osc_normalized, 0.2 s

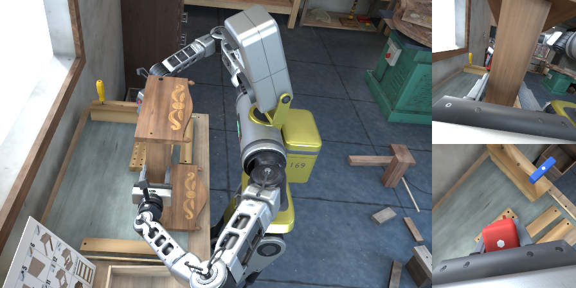R 439 -368 206, 31 -19 -93, -52 -85 0, 42. L 352 57 297, -2 -100 0, -100 2 0, 60. Base. Camera 282 883 1166, -9 -74 -67, -99 2 11

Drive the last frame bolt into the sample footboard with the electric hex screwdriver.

[-0.015, 0.013, -0.003, 0.000, 0.000, 0.000, 0.42, 0.000, 0.000, 0.000, 0.000, 0.000, 0.000, 0.10, 0.000, 0.000, 0.000]
